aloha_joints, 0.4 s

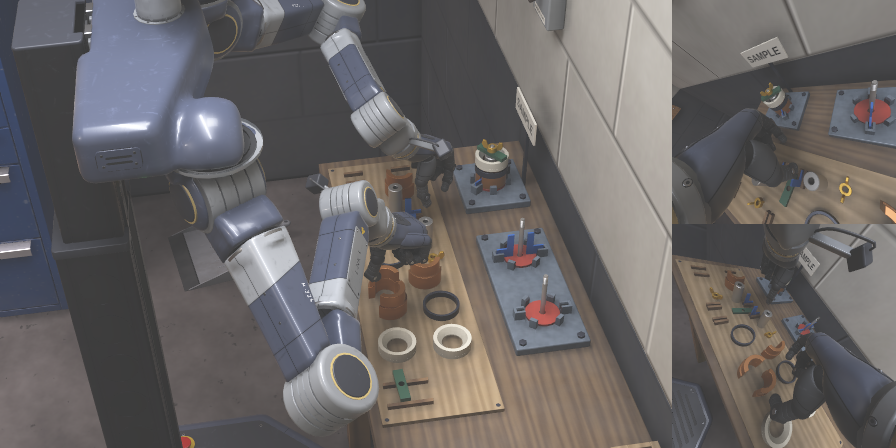R joints 61 57 -112 130 29 -66 44, 335 -64 101, -4 6 -100, 83 56 0, 39, tips 15 9 116, 15 84 116, 6 43 74, -9 40 66, -21 39 60. L joints 31 68 -104 109 31 -102 123, 445 127 84, 6 -6 -100, -74 -67 0, 22, tips 15 -21 124, 15 -72 125, 7 -44 73, -10 -42 64, -22 -40 58. Torso joints 607. Base. Camera 112 -1357 1299, 8 76 -64, 99 -14 -5
[0.549, 1.183, -1.823, 1.894, 0.535, -1.772, 2.149, 0.23, 0.015, -0.021, 0.124, 0.015, -0.072, 0.125, 0.007, -0.044, 0.073, -0.010, -0.042, 0.064, -0.022, -0.040, 0.058, 1.065, 0.987, -1.958, 2.272, 0.511, -1.150, 0.773, 0.41, 0.015, 0.009, 0.116, 0.015, 0.084, 0.116, 0.006, 0.043, 0.074, -0.009, 0.040, 0.066, -0.021, 0.039, 0.060, 0.607, 0.000, 0.000, 0.000]

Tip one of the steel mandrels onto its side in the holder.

[0.872, 1.248, -2.032, 2.186, 0.433, -1.664, 2.113, 0.23, 0.015, -0.021, 0.125, 0.015, -0.072, 0.125, 0.006, -0.044, 0.074, -0.010, -0.041, 0.065, -0.022, -0.040, 0.059, 1.064, 0.988, -1.957, 2.272, 0.513, -1.150, 0.772, 0.41, 0.015, 0.010, 0.116, 0.015, 0.084, 0.116, 0.006, 0.044, 0.075, -0.010, 0.040, 0.065, -0.021, 0.039, 0.059, 0.607, 0.000, 0.000, 0.000]
